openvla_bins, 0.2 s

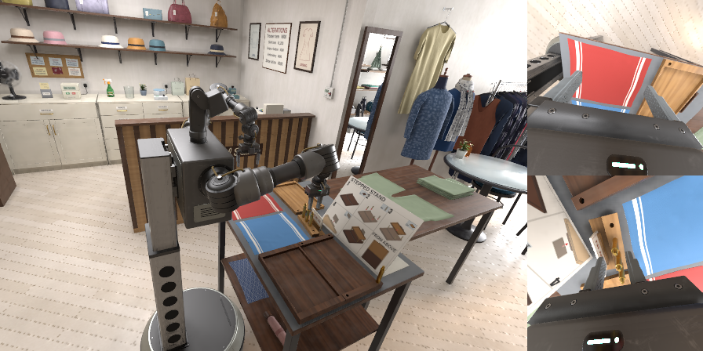R 252 156 1320, -8 89 45, -94 8 -33, 35. L -91 -71 1547, -8 89 45, 90 -13 41, 110. Base. Camera 854, 8 -89 -45

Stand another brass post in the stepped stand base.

127 139 134 128 128 128 82 128 128 128 128 128 128 255 128 128 128
